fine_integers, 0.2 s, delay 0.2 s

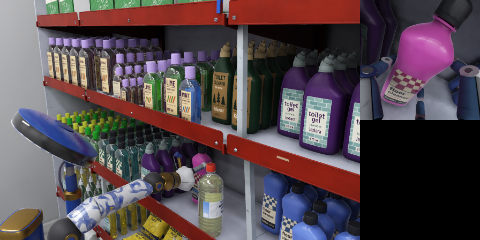R 383 375 125, 68 70 -19, 72 -70 -1, 99, tips 0 -61 147, 47 28 147, -49 29 147. Camera 420 -860 696, -10 96 -27, 99 10 -1
38302,37481,12508,-19392,-8093,-15935,9895,0,-6091,14685,4721,2757,14672,-4867,2940,14672

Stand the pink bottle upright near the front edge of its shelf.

38247,37524,12521,-19386,-8090,-15932,8215,0,-6491,14685,3317,1922,14687,-3642,2132,14683
